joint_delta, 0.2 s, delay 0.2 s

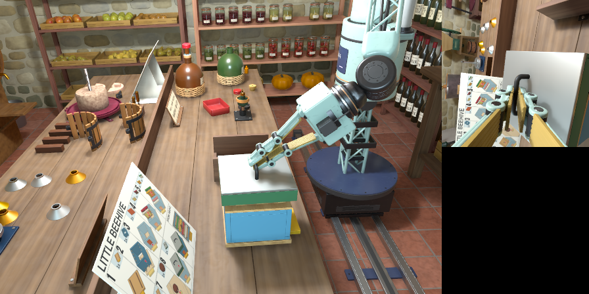R joints -69 67 75 100 -48 -139, 631 893 220, 80 3 -60, -60 -2 -80, 8. Torso joints 218. Base. Camera 717 1648 706, 1 -86 -50, -100 1 -4

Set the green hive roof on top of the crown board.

R498515490499494513492 B500500500
